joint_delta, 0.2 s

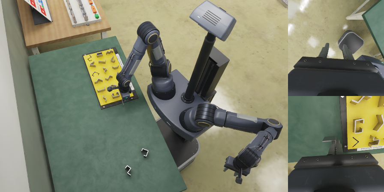R joints -38 23 -47 132 -6 29 17, 317 -231 88, 0 0 -100, -31 -95 0, 2. L joints 130 67 130 115 -70 111 23, 152 500 197, 0 0 -100, 48 -88 0, 45. Torso joints 577. Base. Camera 789 483 1457, -36 -41 -84, -80 60 6

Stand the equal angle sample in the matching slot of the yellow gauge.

R478480440530493486560498 B500500500
